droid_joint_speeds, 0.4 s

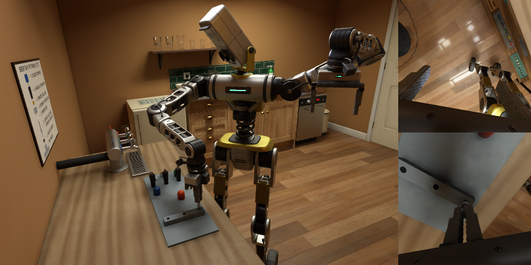R joints 75 18 -96 79 -102 77 -25, 472 -52 80, 0 0 -100, -100 2 0, 7. L joints 1 118 19 108 123 -98 26, 331 374 423, 0 0 -100, 0 -100 0, 110. Torso joints 480. Base. Camera 1198 307 641, -85 -40 -34, -41 91 -5

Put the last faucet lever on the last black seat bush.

[0.21, 0.64, 0.08, 0.92, 0.09, 0.22, 0.22, 1.00, 0.00, 0.00, 0.00, 0.00, 0.00, 0.00, 0.00, 0.00, 0.000, 0.000, 0.000, 0.000]
